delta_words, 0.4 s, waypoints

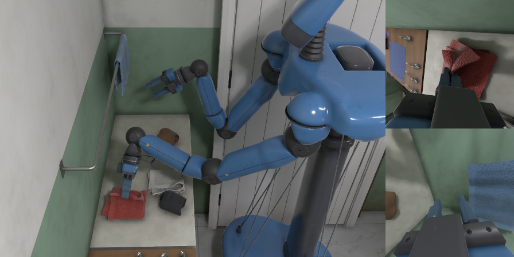R -154 944 1467, -88 47 -3, -47 -88 -2, 44. L -234 1156 1068, -17 82 -55, -3 55 83, 8. Base. Camera 2014, 1 62 79, 100 -2 0

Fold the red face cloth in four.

R right 0 L down 18 away 27 tipnear 7 tipright 1 close 1 B500500500
